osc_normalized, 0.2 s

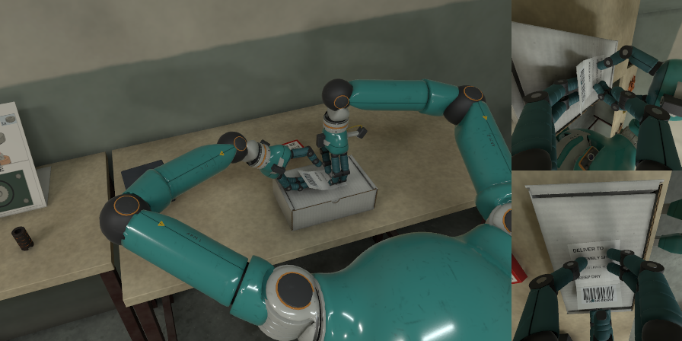R 474 -25 91, -2 1 -100, -100 -1 2, 28, tips 0 -22 145, 12 22 146, -12 22 146. L 471 38 119, 1 -82 -57, 0 -57 82, 44, tips 0 31 145, 12 -30 147, -12 -30 146. Base. Camera -298 365 837, 74 -18 -65, -28 -96 -6

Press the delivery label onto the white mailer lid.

[0.000, -0.001, -0.002, 0.000, 0.000, 0.000, 0.55, 0.000, 0.000, 0.000, 0.000, 0.000, 0.000, 0.000, 0.000, 0.000, 0.000, 0.000, 0.000, 0.000, 0.000, 0.000, 0.30, 0.000, 0.000, 0.000, 0.000, 0.000, 0.000, 0.000, 0.000, 0.000, 0.000, 0.000, 0.000]
